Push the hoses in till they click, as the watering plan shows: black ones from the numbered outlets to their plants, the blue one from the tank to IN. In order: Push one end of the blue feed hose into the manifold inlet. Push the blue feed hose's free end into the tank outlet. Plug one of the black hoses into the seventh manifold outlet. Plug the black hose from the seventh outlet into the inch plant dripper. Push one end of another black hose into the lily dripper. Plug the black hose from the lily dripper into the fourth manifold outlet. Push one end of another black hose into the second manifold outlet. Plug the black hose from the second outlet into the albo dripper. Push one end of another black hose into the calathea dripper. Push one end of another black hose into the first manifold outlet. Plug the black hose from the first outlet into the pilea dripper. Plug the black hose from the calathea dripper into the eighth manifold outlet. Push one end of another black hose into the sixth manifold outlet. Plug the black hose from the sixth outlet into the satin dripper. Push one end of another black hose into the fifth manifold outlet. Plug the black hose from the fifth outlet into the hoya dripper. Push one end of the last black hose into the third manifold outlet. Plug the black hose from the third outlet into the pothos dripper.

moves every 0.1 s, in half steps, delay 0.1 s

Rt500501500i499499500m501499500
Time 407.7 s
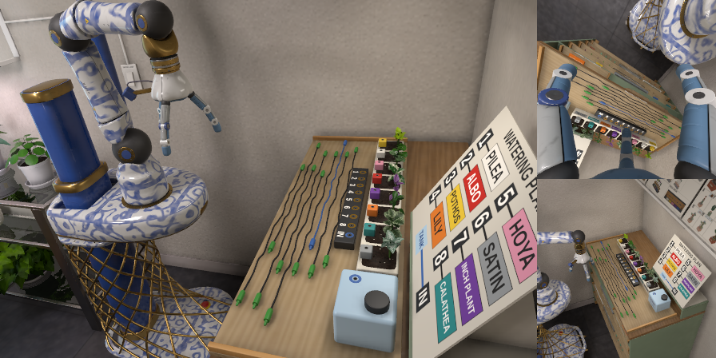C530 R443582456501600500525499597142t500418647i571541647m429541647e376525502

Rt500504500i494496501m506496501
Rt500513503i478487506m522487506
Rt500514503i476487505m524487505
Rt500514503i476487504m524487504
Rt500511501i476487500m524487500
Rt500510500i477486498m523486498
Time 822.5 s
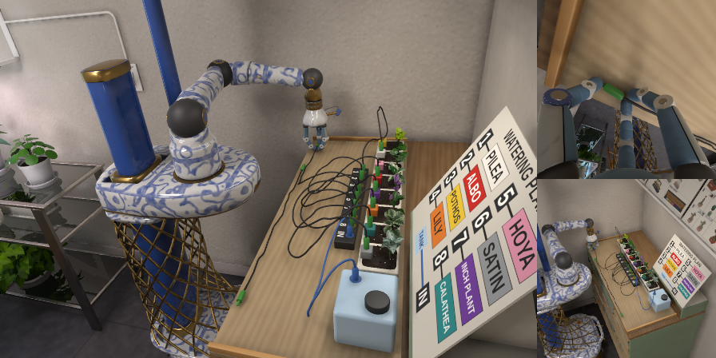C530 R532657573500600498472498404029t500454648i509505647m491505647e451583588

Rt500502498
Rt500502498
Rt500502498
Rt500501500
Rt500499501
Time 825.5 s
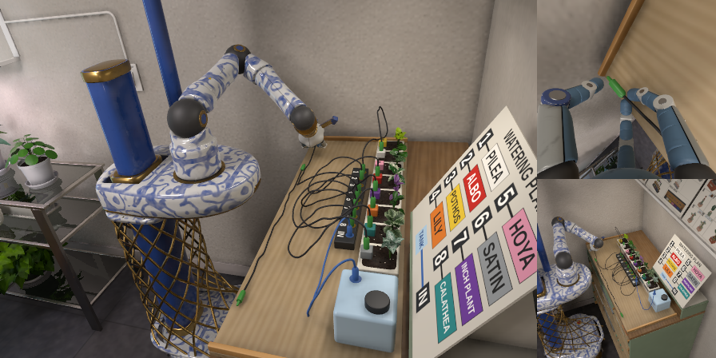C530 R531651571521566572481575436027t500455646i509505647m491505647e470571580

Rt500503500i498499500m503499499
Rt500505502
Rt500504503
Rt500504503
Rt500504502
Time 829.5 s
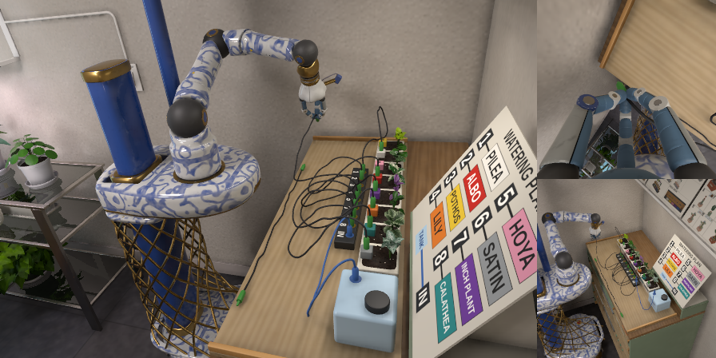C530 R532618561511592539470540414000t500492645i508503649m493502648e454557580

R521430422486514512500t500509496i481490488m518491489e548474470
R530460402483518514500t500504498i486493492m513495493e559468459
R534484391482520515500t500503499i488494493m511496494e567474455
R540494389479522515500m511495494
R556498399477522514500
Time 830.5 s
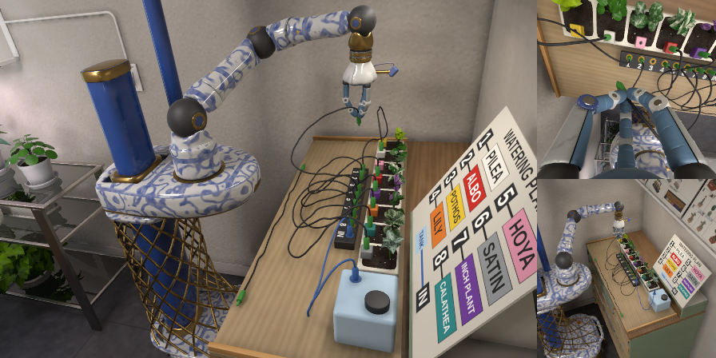C530 R561605514496600503435499424001t500491645i508503649m492503648e492556558

R578548453483518504500
R554574465486514502500
R517582483
R487574500e491538536
R475554508i486494492m512495493e485530541
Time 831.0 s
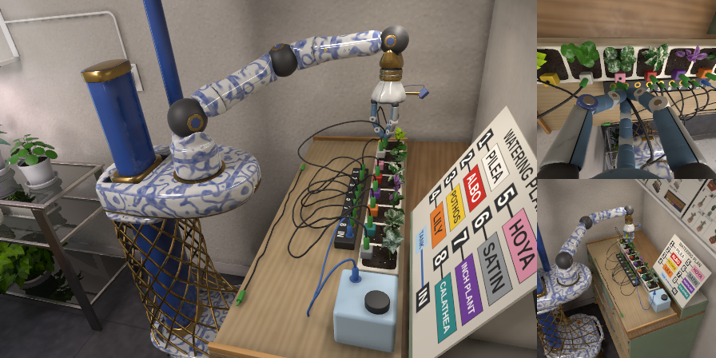C530 R574620504491599491427487433001t500491645i508503649m492503648e506568545

R480536504t500505497i485493491m513494492
R488518502t500506497i484492490m514493491
R496506501t500507497i483492490m515493491
Rt500504499i487494493m512495494
Rm511495494
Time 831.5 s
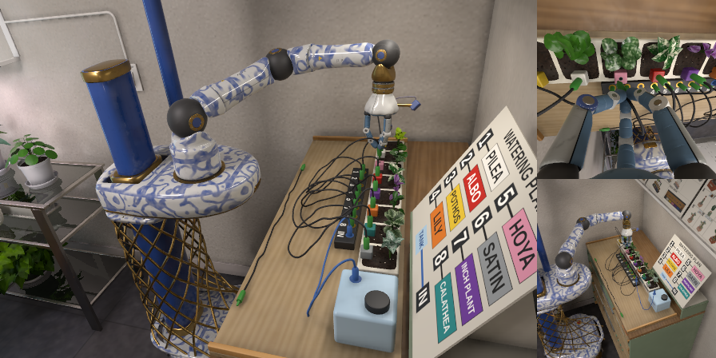C530 R571627505492599491427488433001t500491645i508503649m492503648e504572551

hold
Rt500505498i486493492m513494493
Rt500505497i484492491m514493492
Rt500506497i483492490m515493491
Rt500507496i482491489m516492490
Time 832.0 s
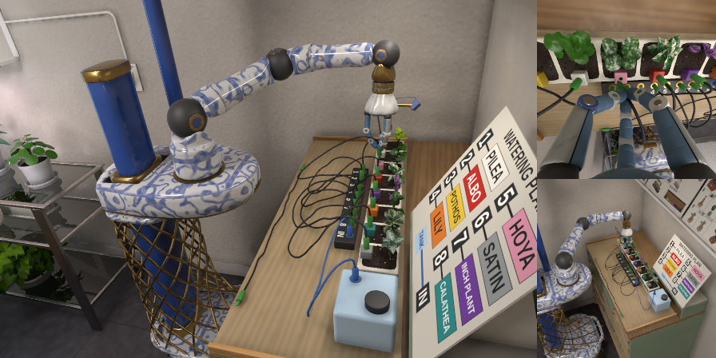C530 R571627505492599491427488433001t500491645i508503649m492503648e504572551

Rt500508496i481491488m517492489
Rt500509495i480490487m518491488
Rt500505498i486493492m513494493
Rt500503499i487494493m511495494
R500502497
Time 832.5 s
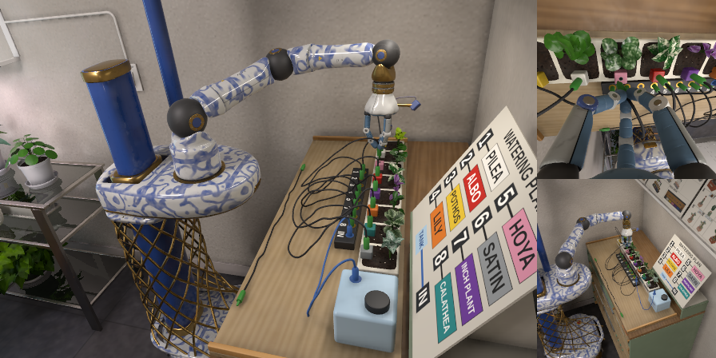C530 R571627505492599491427488433001t500492645i508503649m492503648e504572551

R501508492
R501512489t500504498i486493492m513494493
R498512494t500505498i484492491m514493492
R494508499t500506497i483492490m515493491
R496508501t500507497i482491489m516492490
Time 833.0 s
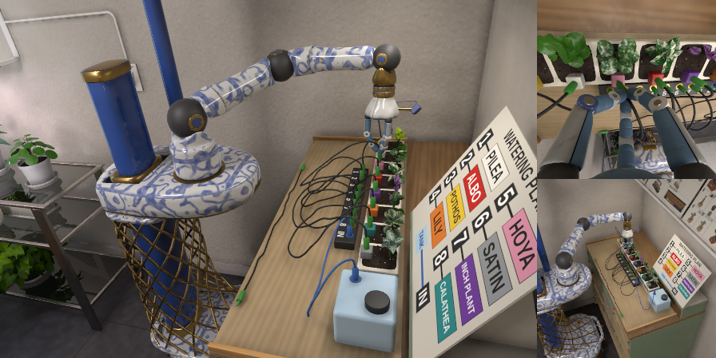C530 R571629504492599491427488433001t500492645i508503649m492503648e504573551

R497508500
R498508501
R498506501t500503499i487494493m511495494
R498506501
hold
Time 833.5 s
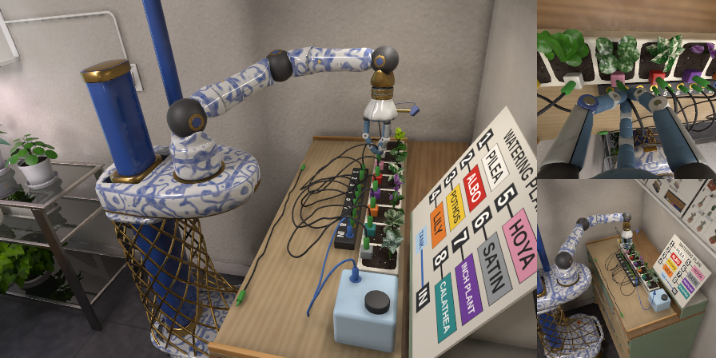C530 R570630504492599491427488433001t500492645i508504649m492503648e504573552

hold
hold
hold
hold
hold
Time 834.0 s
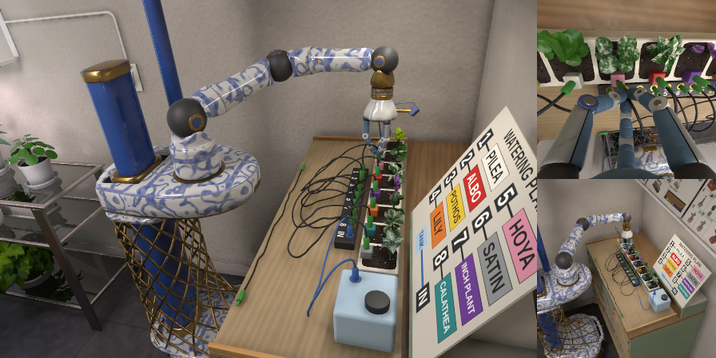C530 R570630504492599491427488433001t500492645i508504649m492503648e504573552

R503506503505500496500
R505506506509500492500
R508508509512500490500
R509508508512500490500
R504512505508500494500
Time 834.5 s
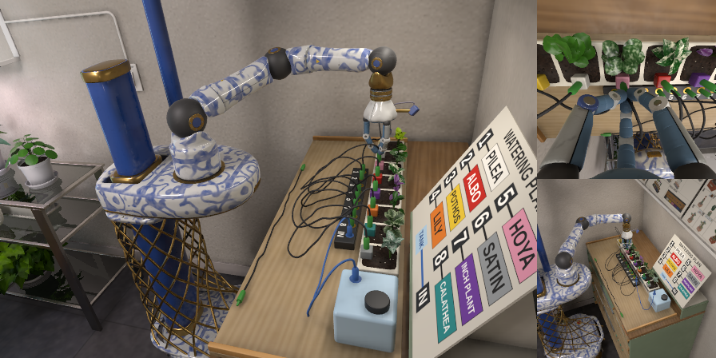C530 R571631505498600497426497433001t500492645i508504649m492503648e503572552

R501514502
R501518502
R501522502
R501522502
R501522502
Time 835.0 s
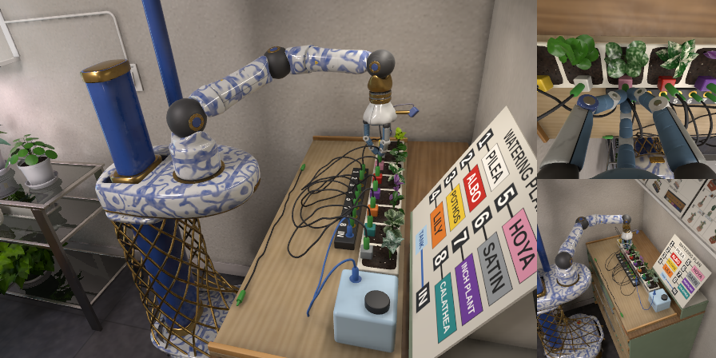C530 R571633506500600500426500433001t500492645i508504649m492503648e503571552

hold
hold
R500508500
R500500500e501506502
R501496502
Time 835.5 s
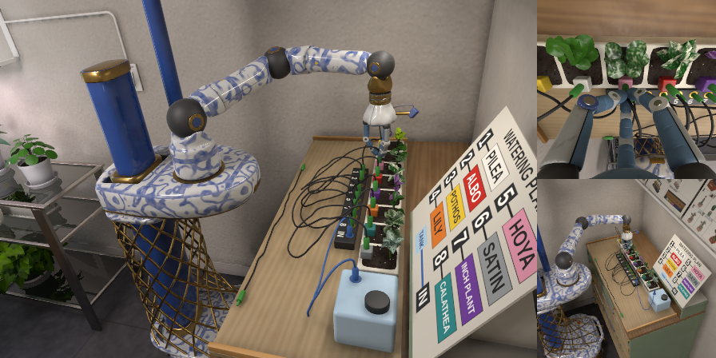C530 R571633506500600500426500433001t500492645i508504649m492503648e503571552

R501492502
hold
Rt500504498i486493492m512494493
Rt500505498i485492491m513493492
Rt500506497i484491490m514493491
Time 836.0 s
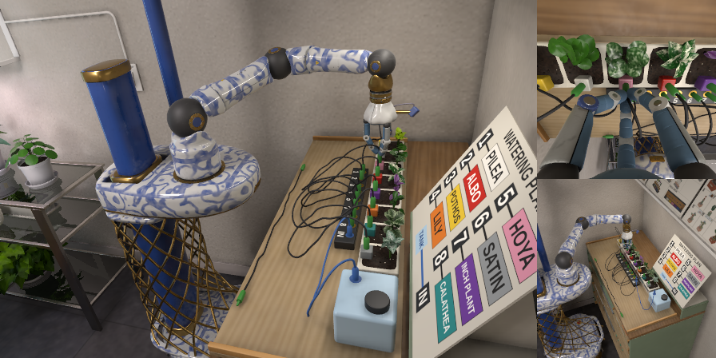C530 R572632506500600500426500433001t500492646i508504650m492503648e503572552

Ri483491490m515492491
Rt500503498i487493492m511495493
R500498500t500497500i497499495m502500496
Rt500492501i505504497m494505498
Rt500490501i507505497m492506498
R499498498t500492501i508505498m492506499
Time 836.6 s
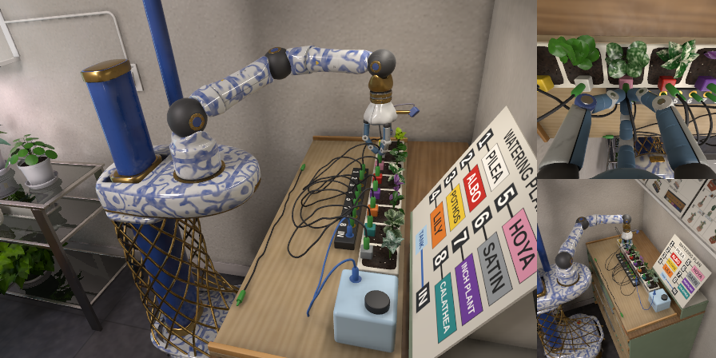C530 R572632506500600500426500433007t500487646i510506647m490505646e503572552

Ri505503500m495503500
Rt500499501m498501501
Ri500500501m500500501
R500494500t500496500i504502501m496502501
R501472502t500490499i509505500m492505500
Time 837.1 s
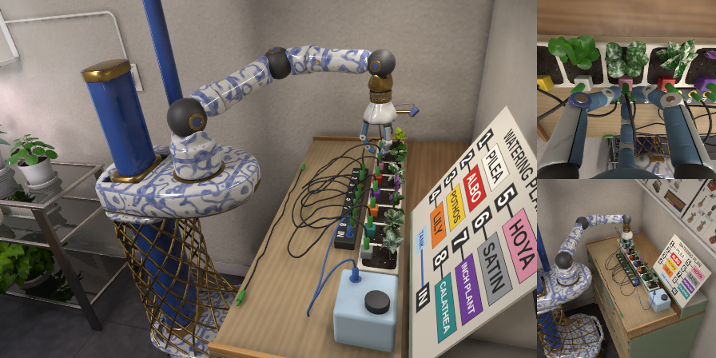C530 R572632506500600500426500433020t500482647i516509646m484509647e503571552

R504448505t500487500i511506500m489506500
R513430513t500490500i509505500m491505500e500472484
R521422519e503474479
R521426519e504472476
R513438513e503476479
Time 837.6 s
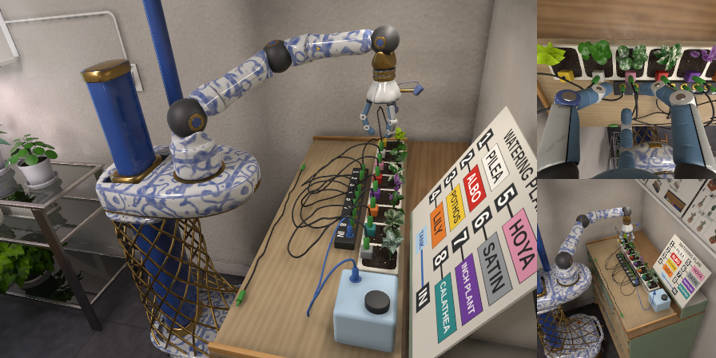C530 R575616509500600499426499433046t500469647i527515647m473515647e503566549

R505466506
R501490502
hold
hold
Rt500487500i493496501m507496501
Ri494497502m506497502
